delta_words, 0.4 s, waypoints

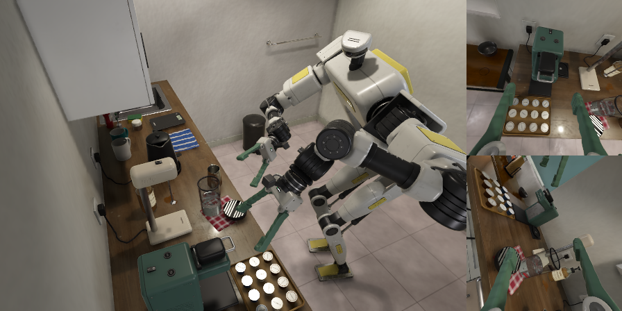R 40 726 842, -59 17 -79, -37 -92 8, 124. L 34 636 505, -63 75 -20, -33 -2 94, 124. Camera 916, -1 61 79, 100 2 0

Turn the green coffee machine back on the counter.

R right 0 tipaway 0 L right 14 up 5 away 4 tipaway 0
